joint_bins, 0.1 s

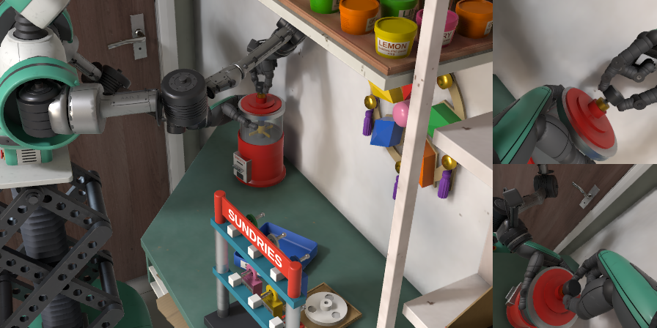R joints 96 17 -76 49 117 -90 -73, 570 -41 275, 1 1 -100, -30 95 1, 13, tips 16 28 124, 15 66 125, 7 45 63, -10 43 56, -22 42 51. L joints 41 15 -66 101 -41 -77 161, 567 -40 190, 84 -51 -17, -52 -85 0, 96, tips 14 14 122, 21 -112 120, 4 -110 124, -13 -110 120, -29 -104 102. Torso joints 279. Base. Camera 72 -1568 1147, 24 79 -57, 96 -29 0

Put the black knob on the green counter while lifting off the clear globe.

130 129 129 128 129 127 131 0 128 128 128 128 128 128 128 128 128 128 128 128 128 128 128 128 128 128 127 128 128 129 252 128 128 128 128 128 128 128 128 128 128 128 128 128 128 128 129 128 128 128
